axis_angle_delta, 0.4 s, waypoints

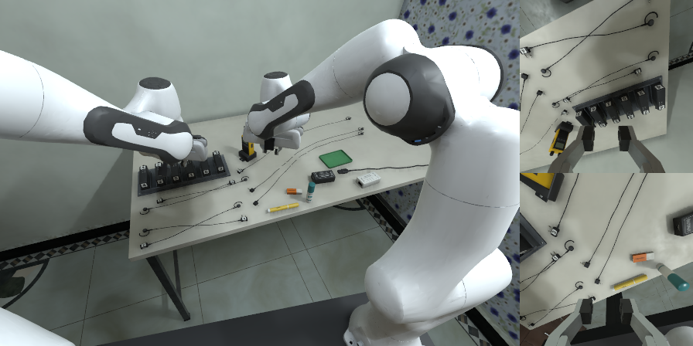R 625 -186 189, 4 1 -100, -39 -92 -2, 30. L 564 134 234, 15 5 -99, 22 97 8, 26. Camera -83 -15 760, 72 -13 -68, -18 -98 0

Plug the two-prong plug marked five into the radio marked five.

right position: 4.4 10.8 -8.3; rotation: -0.03 -0.19 0.98 23.4
left position: -3.8 0.4 -1.0; rotation: 0.40 -0.47 -0.79 23.5
